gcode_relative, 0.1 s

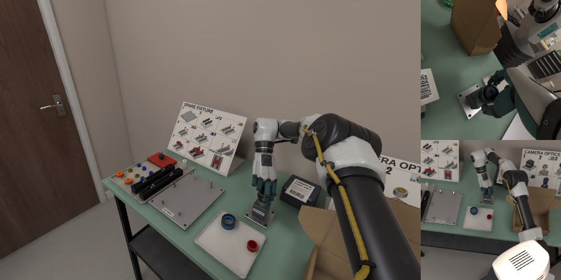R 434 -479 975, 0 0 -100, -82 57 0, 50, tips 14 15 124, 24 79 125, 6 80 125, -10 40 64, -22 39 59. Base. Camera 114 -53 1418, 76 -46 -45, -50 -86 4

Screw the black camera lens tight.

G91 G1 X0.8 Y0.0 Z-0.1 A0.0 B0.1 C10.5 S49.7
